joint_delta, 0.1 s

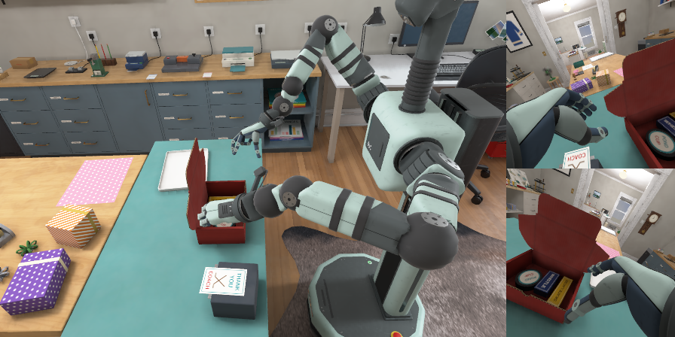R joints 146 24 29 123 18 21 12, 528 -91 193, 19 44 -88, 98 -15 13, 74, tips 13 -5 104, 20 80 107, 5 83 106, -8 34 55. L joints 119 61 67 102 38 4 -29, 597 232 225, 21 -52 -83, -98 -16 -14, 32, tips 12 -17 105, 18 -61 105, 3 -62 105, -10 -62 102. Torso joints 721. Base. Camera 488 782 788, 2 -80 -60, -100 1 -4

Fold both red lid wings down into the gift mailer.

R474520484395457426426485t500509501i500496498m500489500r500500499 L484434495425479481480500t500500500i500500501m500500500r500500500 B500500500
